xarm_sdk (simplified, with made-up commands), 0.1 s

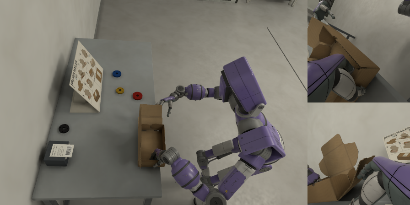R 449 -220 839, 19 90 -39, 89 2 46, 60, tips 15 15 127, 19 87 127, 4 92 125, -12 96 122. L 524 126 811, 40 24 -89, 8 95 29, 4, tips 17 -38 124, 19 -58 125, 4 -56 124, -12 -51 121. Base. Camera 684 690 2054, -11 -63 -77, -99 4 11
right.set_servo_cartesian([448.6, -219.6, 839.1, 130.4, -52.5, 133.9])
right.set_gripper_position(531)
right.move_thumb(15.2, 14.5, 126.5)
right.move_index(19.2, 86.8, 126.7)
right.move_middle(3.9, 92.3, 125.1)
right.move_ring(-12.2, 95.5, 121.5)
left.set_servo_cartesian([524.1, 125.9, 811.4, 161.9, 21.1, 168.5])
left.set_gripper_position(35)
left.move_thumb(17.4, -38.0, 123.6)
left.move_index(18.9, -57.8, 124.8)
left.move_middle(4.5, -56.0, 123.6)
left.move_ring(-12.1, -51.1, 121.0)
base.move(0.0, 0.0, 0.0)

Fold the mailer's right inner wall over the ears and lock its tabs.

right.set_servo_cartesian([467.5, -207.5, 862.3, 133.8, -36.7, 144.0])
right.set_gripper_position(178)
right.move_thumb(17.2, 44.1, 118.3)
right.move_index(20.3, 68.4, 124.1)
right.move_middle(3.9, 80.0, 123.6)
right.move_ring(-12.2, 90.4, 121.5)
left.set_servo_cartesian([523.6, 124.8, 809.2, 161.4, 20.9, 168.5])
left.set_gripper_position(0)
left.move_thumb(22.0, -75.7, 102.0)
left.move_index(19.8, -36.4, 115.5)
left.move_middle(4.9, -46.4, 119.0)
left.move_ring(-12.1, -49.3, 120.1)
